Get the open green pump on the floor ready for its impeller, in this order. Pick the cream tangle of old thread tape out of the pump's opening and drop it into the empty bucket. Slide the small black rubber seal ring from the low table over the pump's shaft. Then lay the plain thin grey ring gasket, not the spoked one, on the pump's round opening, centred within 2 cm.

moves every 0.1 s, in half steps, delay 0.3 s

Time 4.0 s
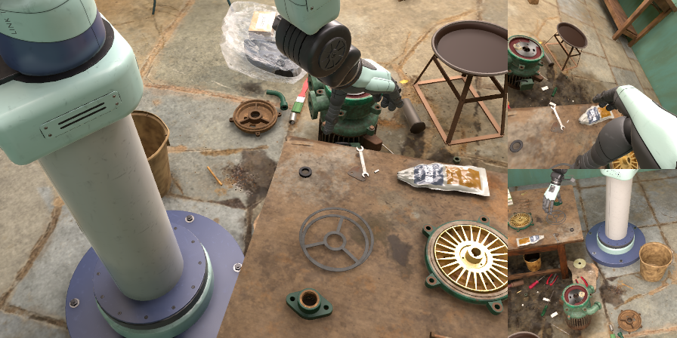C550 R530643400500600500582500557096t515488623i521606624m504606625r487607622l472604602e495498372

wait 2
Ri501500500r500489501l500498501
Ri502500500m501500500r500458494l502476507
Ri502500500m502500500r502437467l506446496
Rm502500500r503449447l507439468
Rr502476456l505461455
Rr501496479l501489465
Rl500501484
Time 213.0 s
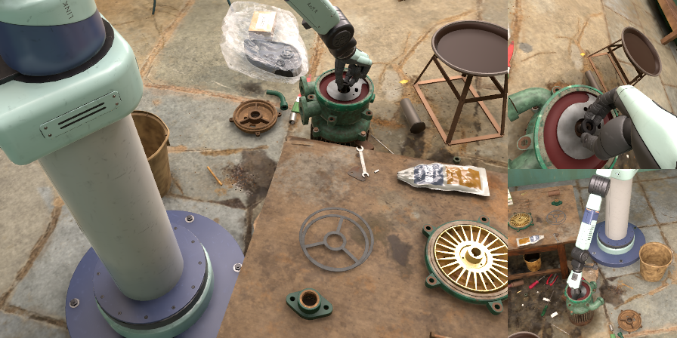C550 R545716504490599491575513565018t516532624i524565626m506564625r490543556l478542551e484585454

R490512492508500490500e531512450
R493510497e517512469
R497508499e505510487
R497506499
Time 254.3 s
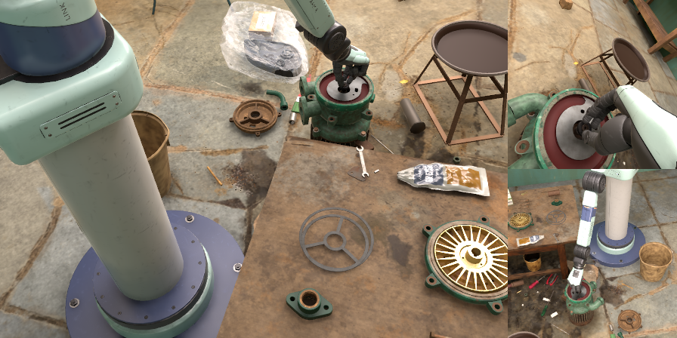C550 R544713504498600498576503565008t515536624i524559626m507558625r490541564l478539558e490579451

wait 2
R501504502
R501510502
R499516498
R495520496498500501500
R493522493
R489530491496498505500i500501500
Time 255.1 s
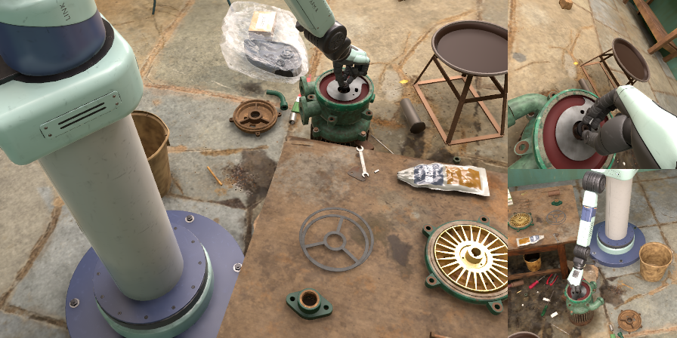C550 R544713504498600498576503565007t515536624i524558626m507558625r490540566l479539559e490580451

R486534487
R484540484495500506500
R481542484489500505500i500503501m500501501
R480542485487500502500t501502500i500504502
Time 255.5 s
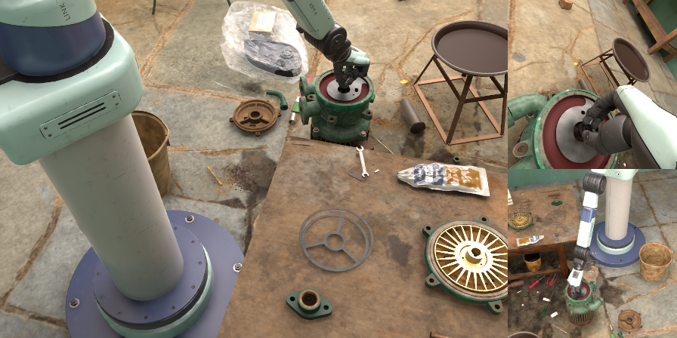C550 R545714505498600498575503566007t515535624i524556625m507558625r490540566l479539559e489582450

R479542483491500497500i500505502m500502502
R478542479499500496500t501503499
R479544476506500501500i501506503
R481544476510500510500t502503499i501507503m500503502
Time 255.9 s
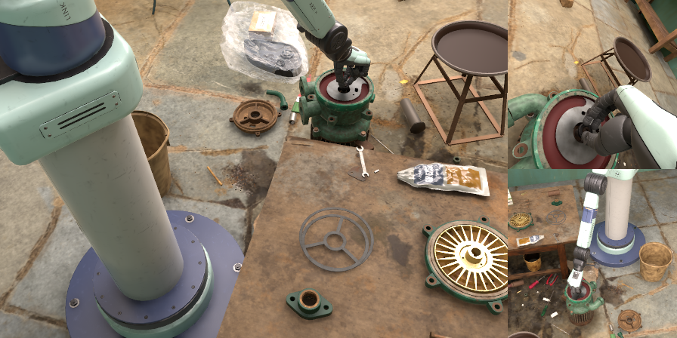C550 R545715505498600496575504566007t514534625i523555624m506556624r490540566l479539559e487583452

R485542479504500519500t502504499
R486544480494498523500i502507503m500503503
R484544484484498519500i502507503
R480544485478498510500t501505499i501503502m500502502
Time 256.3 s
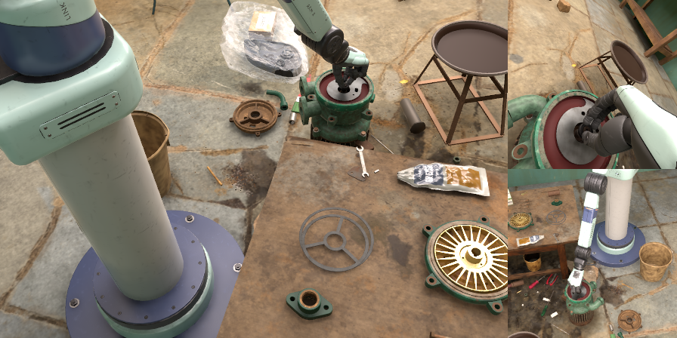C550 R545715505500600501576499565007t514534624i523556624m506557624r490540566l479539559e489582450

R475546485478498500500t500510497i500501500m500501500r500500498l500500498
R474546484484500491500t500508498r500500497
R474544479495500489500t501507498i500502500l500500497
R476544475503500491500t502508498r500500497
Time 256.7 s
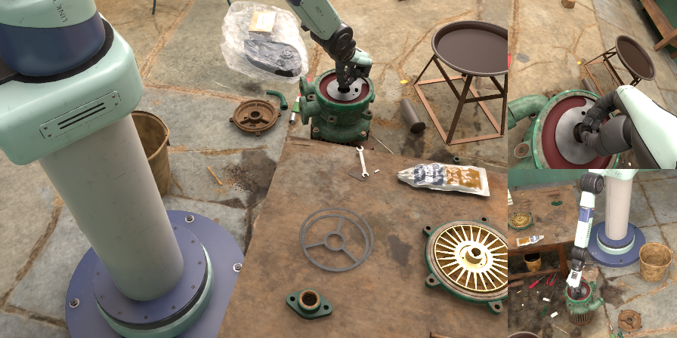C550 R545715505493600497575507566007t515533625i523555624m506555624r490540566l479539559e490584448

R480544475510500500500t503511497i500500501m500499500r500500497l500500498
R483544475510500510500t503514495i500497500m500497499l501501498
R486542480503500518500t503516495i499495500m500495499r500500497l501501498
R486540483494500519500i499495499l501501498
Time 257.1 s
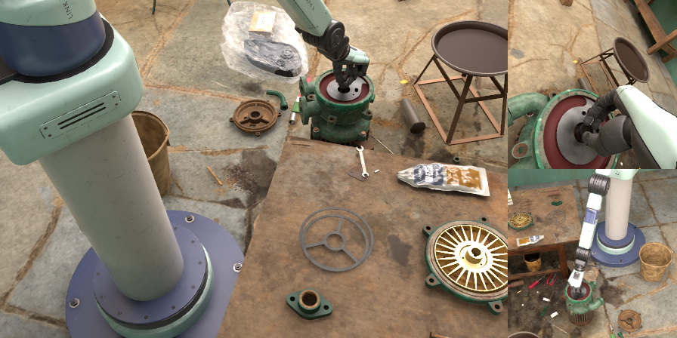C550 R545715505501600496576502566007t513534624i523556623m506557624r490540563l479539557e485583455

R483542485488498511500t503517494i499495499m499494498r500501497l500500498
R481540484488498504500t502513497i500498500m499497500l500500498
R484528487492500498500t501508498i500500501m500500501r499501499l500501499
R488518489496500498500t501508498r499501501l500500501
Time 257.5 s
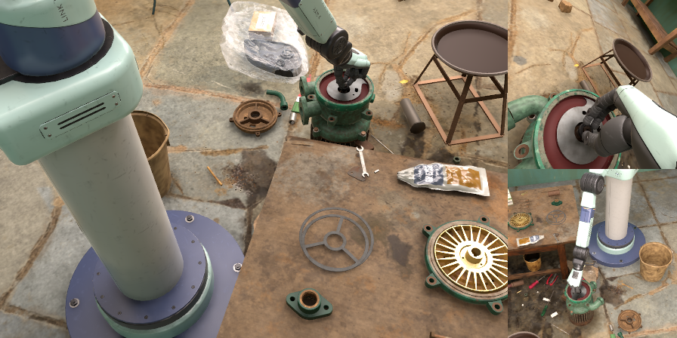C550 R545716505496600501576503565007t514534624i523556624m507557623r491540559l479540554e491584447

R490516490t501505499i500500501m500503501
R492518491
Rr500500501
Rt500501499i500501500m500502500r500500502l501500501
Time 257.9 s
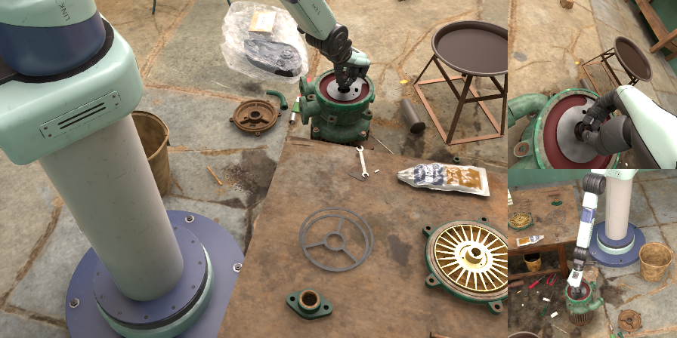C550 R545715505497600498575503566005t515535624i524557624m506555624r490541558l479541553e489583450

Rr500499503l501499502
Rt501500500i500501501m500501501r500499506l500499505
R488522489t500501500l500499504
R484528484495500503500m501500501r500500504l500499503
R481534484i500502501
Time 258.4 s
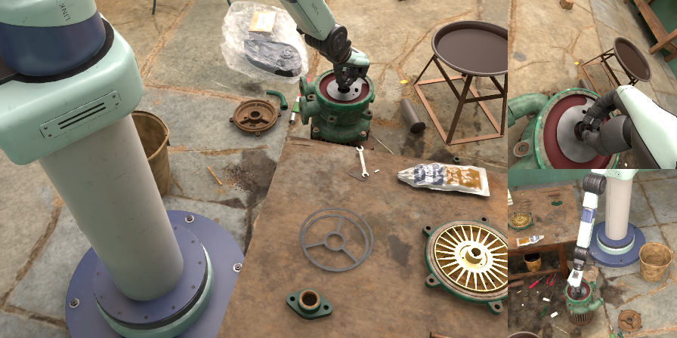C550 R545715505497600498575503566007t515535624i524557624m506558624r490541561l479540555e489583450

R480540482492500506500m501501501
R479544480489500505500i500502501
R477544482485500503500
R476544480492500498500i500503502
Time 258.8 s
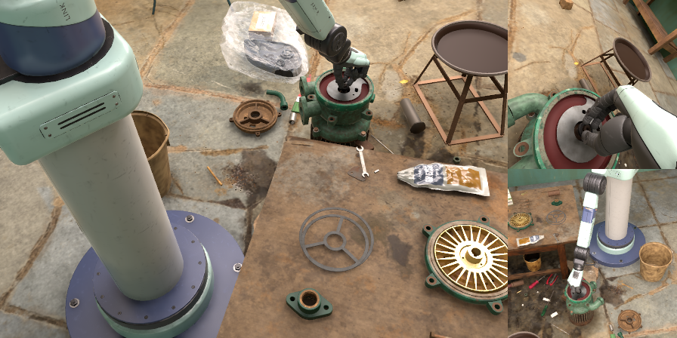C550 R545715505498600498575503566007t515535624i524557625m506558625r490540566l479539559e489583451

R475546478499500496500t501502500m500502502
R477546474507500503500t501503500i501504502
R480546475508498512500m500503502
R482546478500500522500
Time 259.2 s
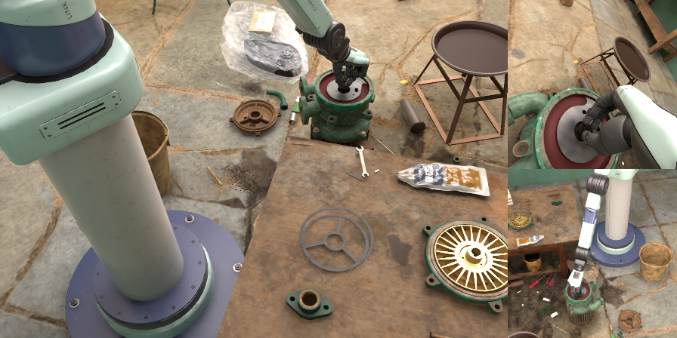C550 R545715505500600496576503565007t514534624i523556624m507557625r490540566l479539559e486583454

R485546481493500525500i501504502
R481546484482500520500
R479546483476498512500i502506502
R474548484476498500500t500504499m500505503
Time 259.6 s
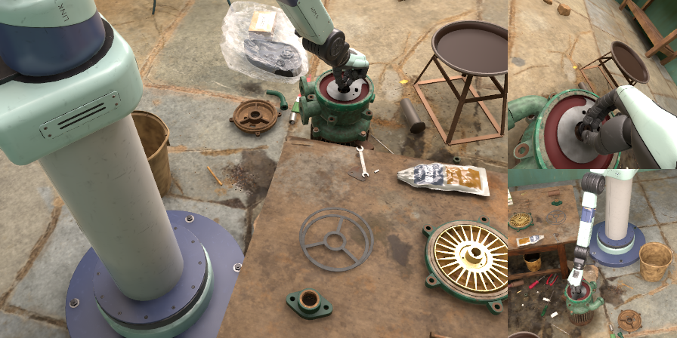C550 R545715505498600503575499566007t515535625i523557625m507558624r490540566l479539559e491583448

R472548481482498491500t500505499i502507502
R472548478494500487500
R473548475506500491500i502508503m500506503
R477550474511500502500t501505498
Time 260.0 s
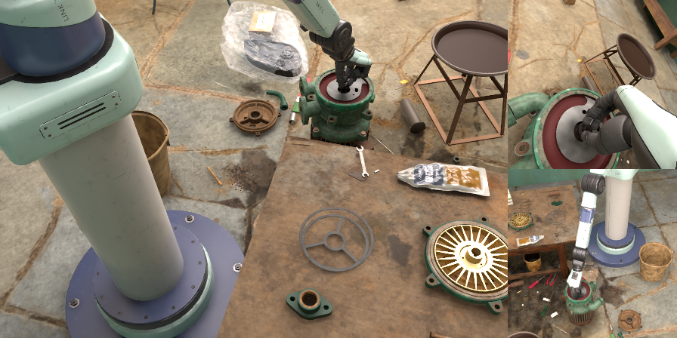C550 R545715505494600495575508565007t515534625i523556625m506556625r490540566l479539559e489584450

R479550476511500512500t501505498i502508503
R482548478502500520500
R482548481493500525500i502509503
R481548484480498521500
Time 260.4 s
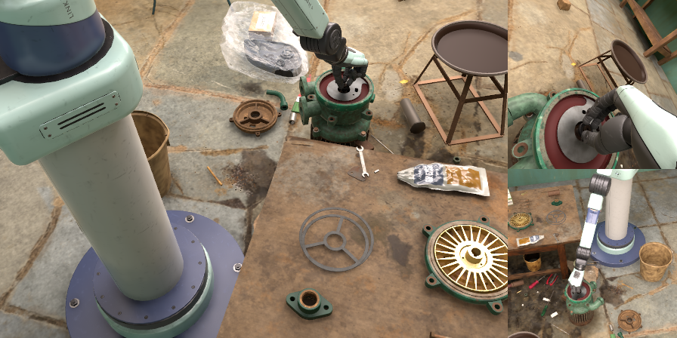C550 R544715505502600499575499566007t515535625i524557625m506558625r490540566l479539559e485583455

R477550484475498513500t500505499
R471552483478498500500t500506499i502511503m500506504
R472552481487500495500m500507504
R474552477495500496500i502512503
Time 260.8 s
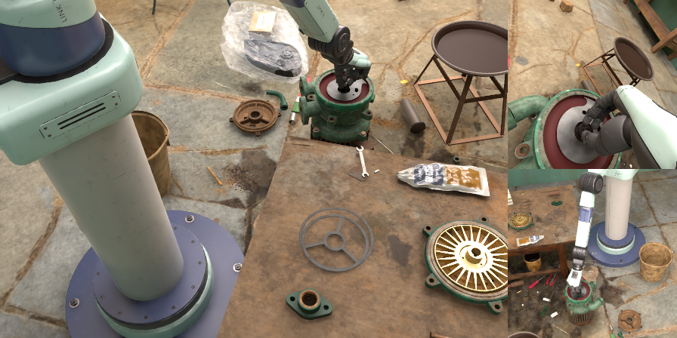C550 R545715505493600501575505565006t516534624i524556625m506557624r490540566l479539559e492584446

R477548477501500502500t500507498m500508503
R484538480502500503500i502512504m500508504
R487526485501500504500i502512504m500508504
R489524488i502512503
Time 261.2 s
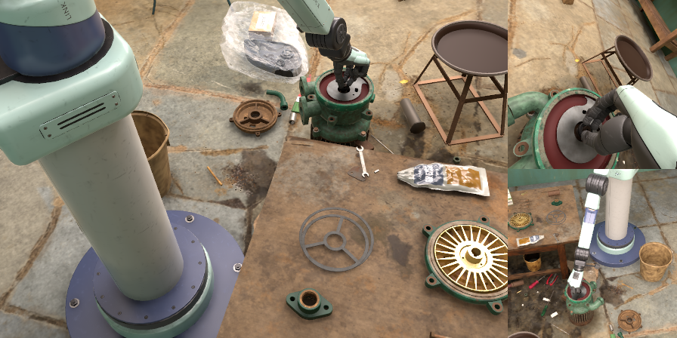C550 R545715505498600495575505565006t515534625i523556625m506557625r490540566l479539559e486583453

R490526490497500502500
Rt499504499
Rt499503499m501506503
Ri503511502
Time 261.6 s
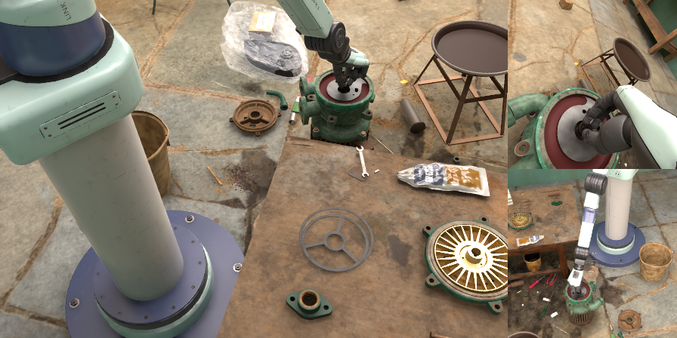C550 R544715505498600499575503566005t515537624i523558626m506559626r490540566l479539559e488582452

R492524491t499502499
R497514495i503511503
R499504498498500501500t499501500
R499498498i502510503
R499496498
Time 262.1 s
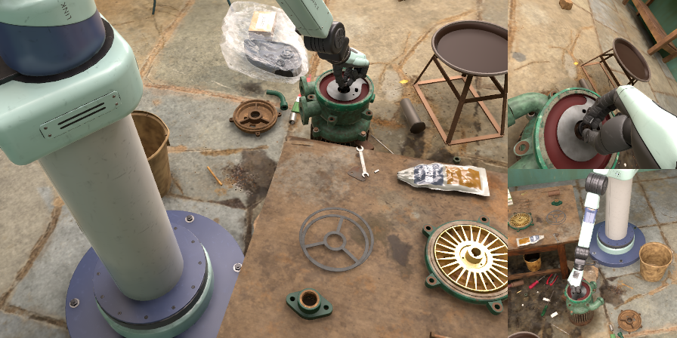C550 R544715504498600498575502566006t515538624i524559625m507559625r490540566l479539559e487582453

R500496500t500498501i499495499m500504502
R500498500i498491498
R500504500t501498500i498491497m500500499
R499508498m500498498
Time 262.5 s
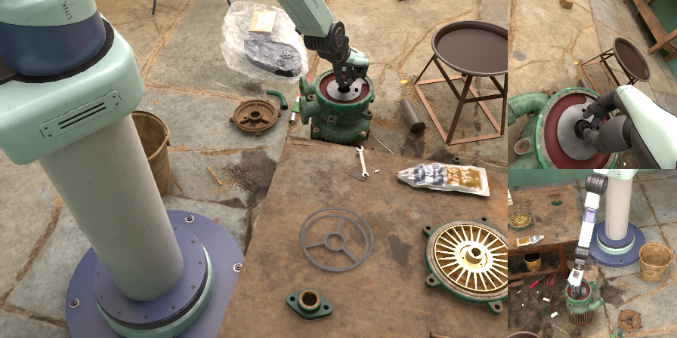C550 R544715504498600498575503566011t514538624i526568628m507561627r490540566l479539559e487581453

R495514496m500497498
R493520493499500503500t500499500m499496499
R488526489498500504500m499496499
R485532486496500505500m499495499
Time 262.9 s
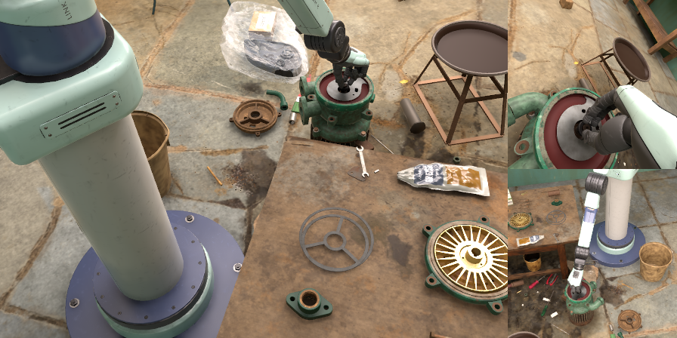C550 R544715504498600498575503566009t515536624i524558625m507563627r490540566l479539559e487581453

R481536484495500506500m500496500
R479540483493500507500m500495500
R477542482489500505500t500501500i501501501
R476544483485500503500t500502500
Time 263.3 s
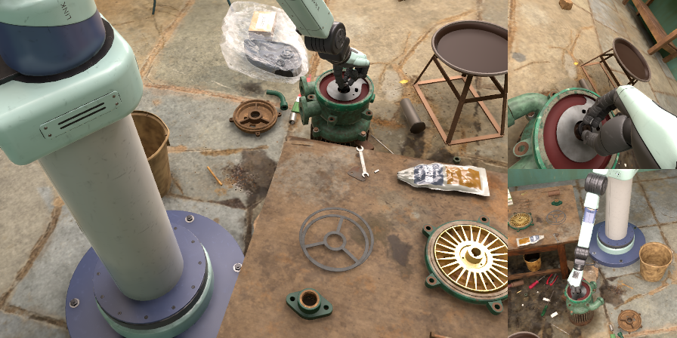C550 R545715505498600499575502566009t515535624i523558625m506561625r490540566l479539559e488583452

R473546482490500500500m500496501
R472546478499500498500i501503502m500496501e465532519
R473546475507500503500t500504500e495530486
R474546477508498512500t500505499i501504502e528532446
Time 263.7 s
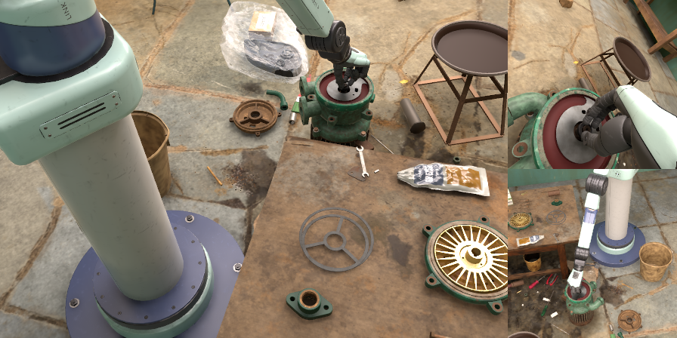C550 R545716505499600496575503566009t515533625i523556624m506559625r490540566l479539559e486583453

R476548480502500520500i501504502
R477546482493500525500t500505499i501505502
R477546482484500519500
R473546482478498510500i501507502
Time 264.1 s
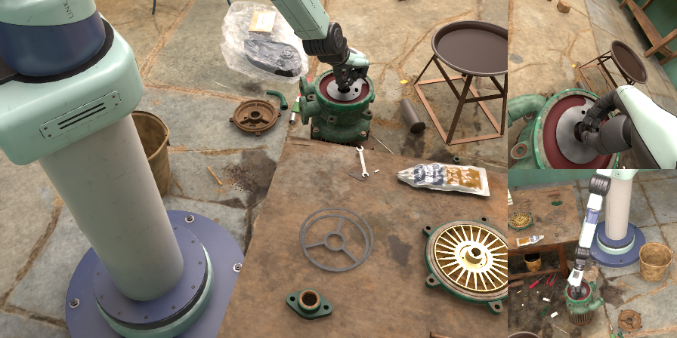C550 R545716505501600501575499566008t515534625i523556625m506559625r490540566l479539559e485583454

R469548483478498500500t500508498i501508502
R466550482483498493500
R466550479495500489500t499509497i501508502
R470550477504500492500i502509503
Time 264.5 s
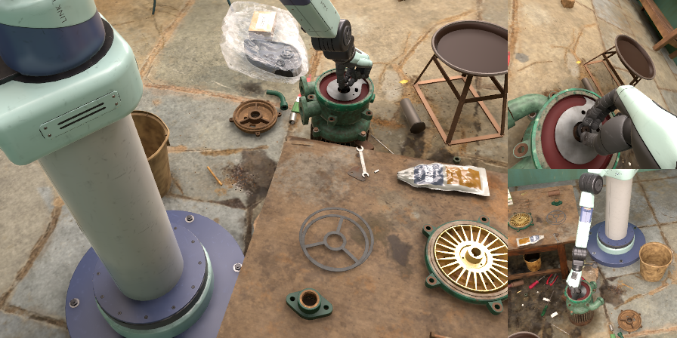C550 R546715505493600498575507565008t516532625i523555625m506557625r490540566l479539559e491585446

R473548475511500502500t499509497m500499501
R473550475509500513500
R469556480499500520500i502509503
R474552484492500520500t499509498
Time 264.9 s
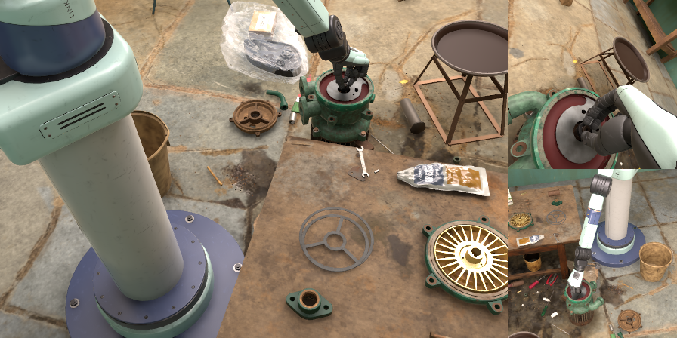C550 R545716505501600496575501566008t515534625i523556624m506557625r490540566l479539559e482584458

R473550482486500512500i503510503m501499502
R472548481488500504500
R475536485492498498500t499512497i503512504m501501503
R479526488494498499500i503512504e468512532
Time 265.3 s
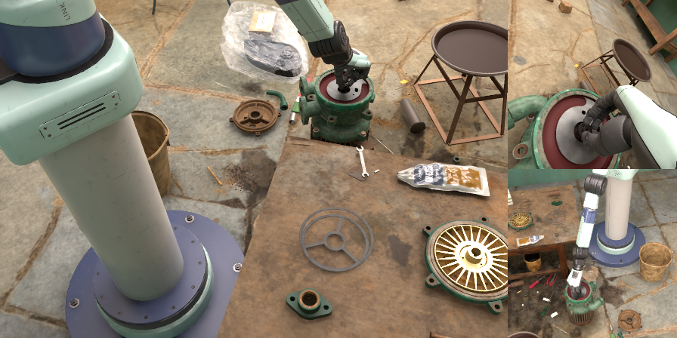C550 R545716505496600501575502566008t515533625i523555624m506557624r490540566l479539559e489584449

R482524488496500501500t499512496i503512503m500501502e478514518
R483526490497500502500i503512503e488516504
R484526491
Ri502512502
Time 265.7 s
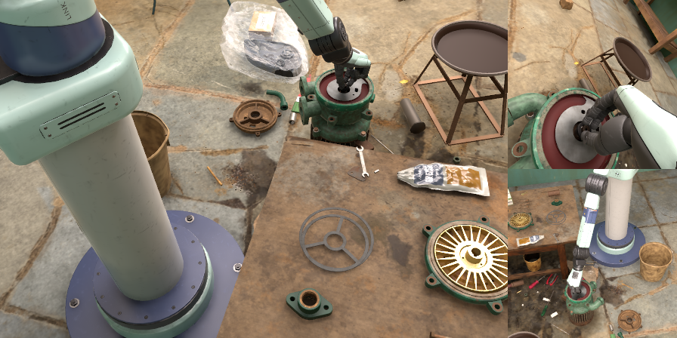C550 R545715504498600499575503566007t515535625i524556625m507557626r490540566l479539559e486583453

hold
R487524492t499507498
R491516494i501502500m500500501
R495508496i499492498
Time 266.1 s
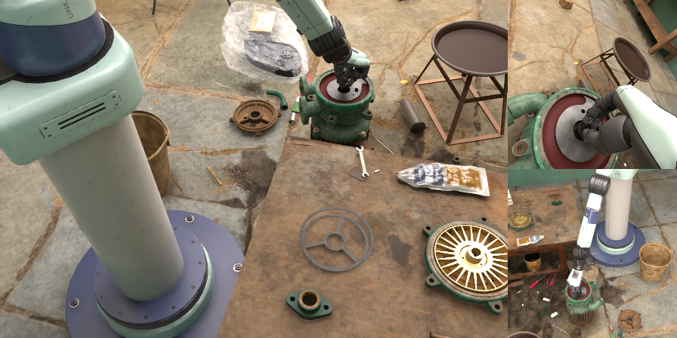C550 R545715504498600498575503566005t515538624i524557626m507558626r490540566l479539559e485583455

R496500498499504503500t499507498i498491498
R499494498501508502500i498493499
R500492500506514501500t500505499
R502490499507516500500t501501500
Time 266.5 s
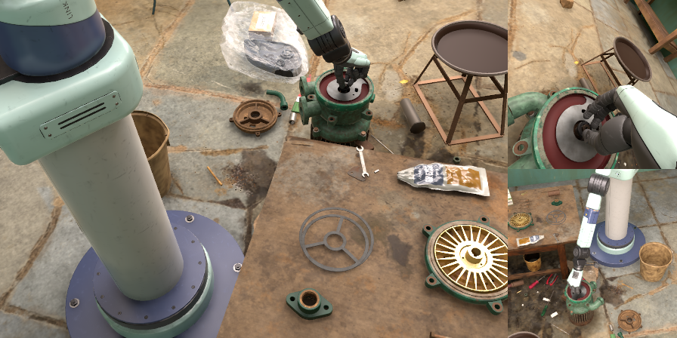C550 R545715504497600497575504566009t515538624i525565627m506559626r490540566l479539559e485583454

R500488500507518500500t501495502m500499499
R500488500507520500500t501493502m500500499
R500490500507520500500
R500490500507520500500
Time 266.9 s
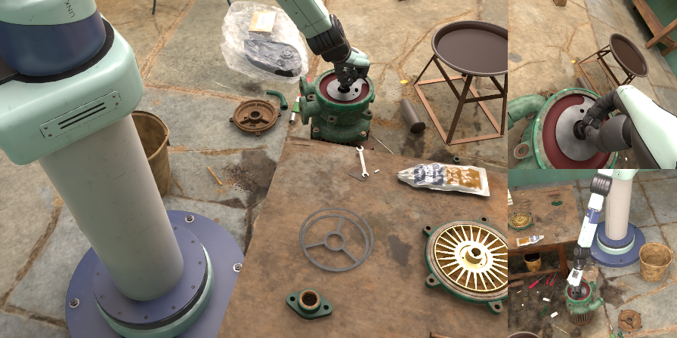C550 R545714504497600500580503561000t514543622i524558626m507558627r490540566l479539559e482582458

R499490498507520500500t500498500
R499490498507518500500
R499492498506516498500
R500494500504512499500
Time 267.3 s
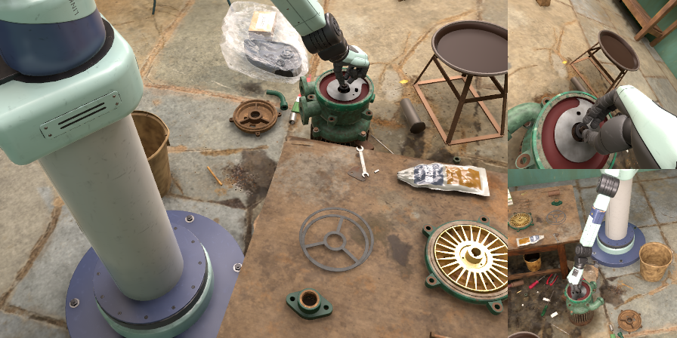C550 R545712504497600505586500551006t515537624i523558626m507558626r490540566l479539559e476581464

hold
hold
hold
hold
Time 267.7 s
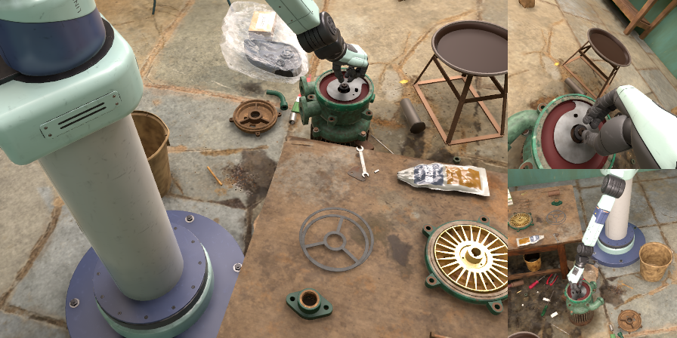C550 R545711504498600509591498542007t515535624i523558626m507558626r490540566l479539559e471581468

Rt500495501i500507501m499497497
Rt500481503i499523503m498487485
Rt500465502i495537501m499483466
Rt500460498i495538497m501489457
Rt500470496i494525495m501499466
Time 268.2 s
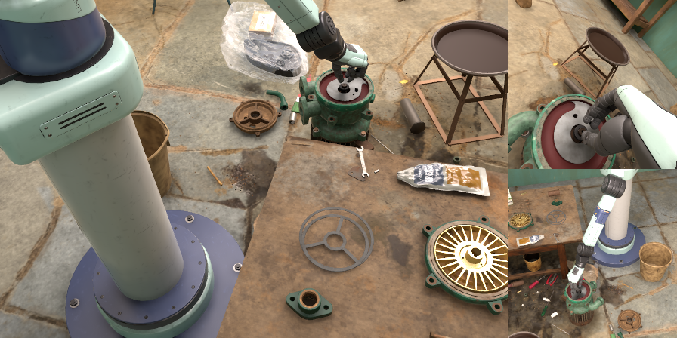C550 R545711504498600510591498541011t515533625i524562626m506556624r490540566l479539559e471581468

Ri495511496
Ri497505498
hold
Rt500505501i499494500
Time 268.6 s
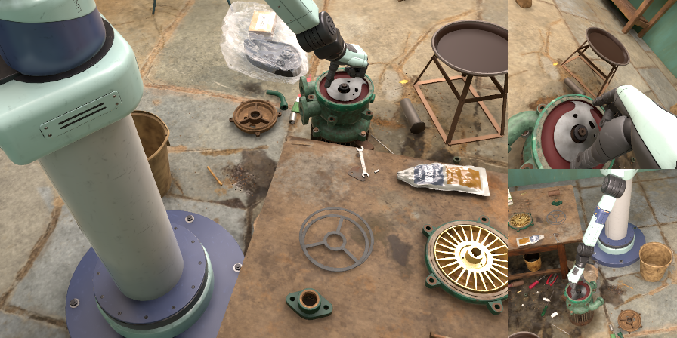C550 R545711504498600510591498541066t515491624i517602625m506543577r490540566l479539559e471581468

Rt500516501i499488501
Ri500486501
Rt500512500i500488500
Rt500512500i500489500
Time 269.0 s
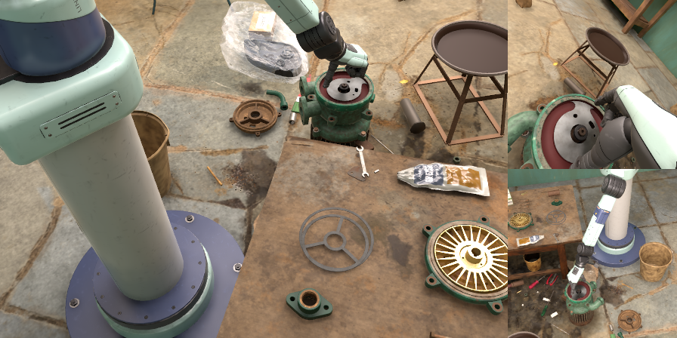C550 R545711504498600510591498541065t515491624i515599625m506544575r490540566l479539559e471581468

Rt500514500i500489500
Rt500513500i500488500
Rt500510500i500488500
Rt500509500i500487500
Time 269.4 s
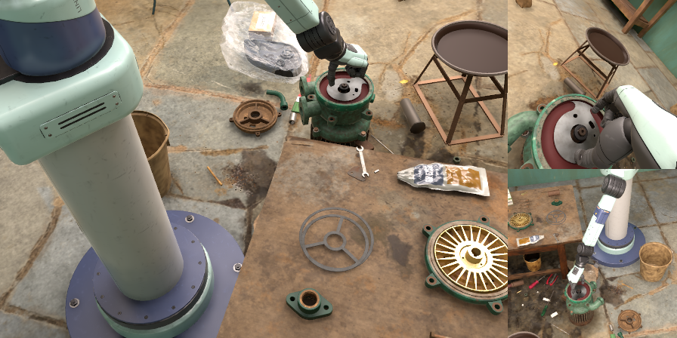C550 R545711504498600510591498541039t515509624i515583625m506544575r490540566l479539559e471581468

Rt500508500i500487500
Rt500509500i500494500
Rt500510500i500493500
Rt501507498i502490497m500500499r500500499l500501500
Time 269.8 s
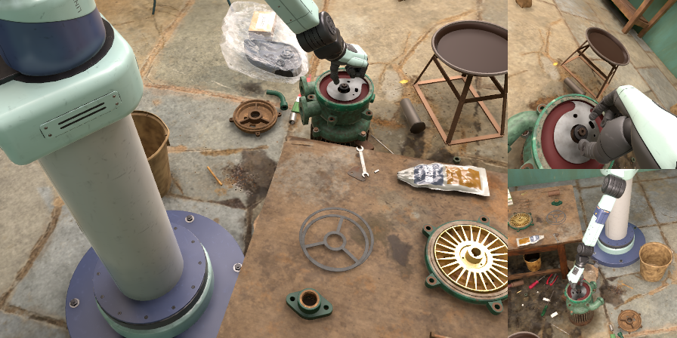C550 R545711504498600510591498541018t515523624i515568626m506544574r490540566l479539559e471581468

Rt500503500i500497500m500499500r500499500
Rt501508498i502492498m500500499r500500499
Rt502518494i503484493m500500497r500500497l501500498
Rt500501500i500499500m500501500r500501500l501500500
